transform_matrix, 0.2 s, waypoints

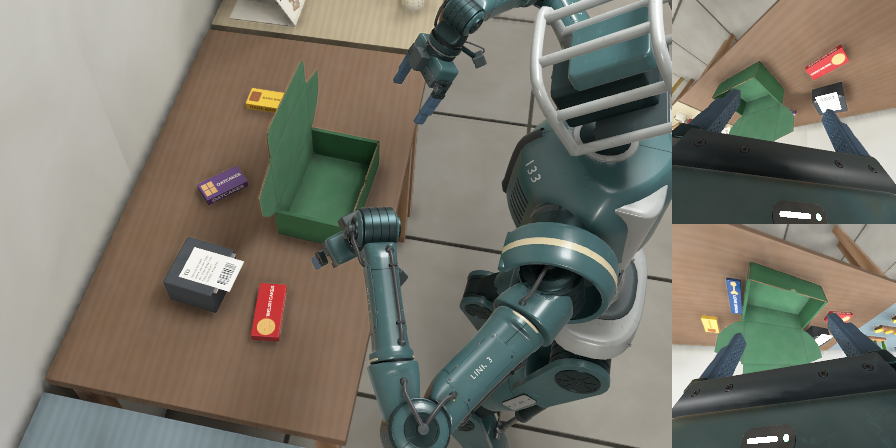R 394 -191 1086, 37 28 -88, -60 80 0, 110. L 395 194 1085, 35 -31 -89, 66 75 0, 110. Base. Camera 127 886 2222, 22 -53 -82, -94 -34 -3
right matrix: -0.706 -0.604 0.369 0.394 -0.533 0.797 0.284 -0.191 -0.466 0.004 -0.885 1.086; gripper: 0.110
left matrix: -0.666 0.661 0.346 0.395 0.586 0.751 -0.305 0.194 -0.461 0.000 -0.887 1.085; gripper: 0.110
base: 0.000 0.000 0.000

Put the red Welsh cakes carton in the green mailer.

right matrix: -0.706 -0.604 0.369 0.394 -0.533 0.797 0.285 -0.191 -0.466 0.004 -0.885 1.086
left matrix: -0.666 0.661 0.346 0.395 0.586 0.751 -0.305 0.194 -0.461 0.000 -0.888 1.085
base: 0.021 -0.032 0.060
